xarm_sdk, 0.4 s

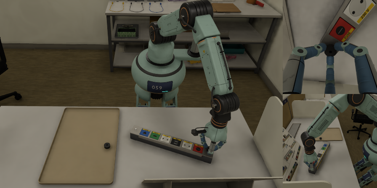R 524 176 65, 0 -1 -100, -94 34 0, 22, tips 0 -17 146, 17 9 146, -17 11 146. Base. Camera 1164 -128 855, -79 2 -62, 1 100 2
arm.set_servo_cartesian([523.9, 176.5, 65.4, -179.9, -0.6, -109.7])
arm.set_gripper_position(131)
arm.move_thumb(0.0, -17.1, 146.3)
arm.move_index(17.5, 9.3, 145.7)
arm.move_middle(-16.7, 10.7, 145.8)
base.move(0.0, 0.0, 0.0)

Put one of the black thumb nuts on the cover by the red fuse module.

arm.set_servo_cartesian([522.9, 175.2, 65.2, -180.2, -0.3, -159.0])
arm.set_gripper_position(40)
arm.move_thumb(0.0, -5.7, 141.3)
arm.move_index(1.5, 1.3, 137.8)
arm.move_middle(-2.0, 1.9, 138.4)
base.move(-0.1, -0.2, 0.0)
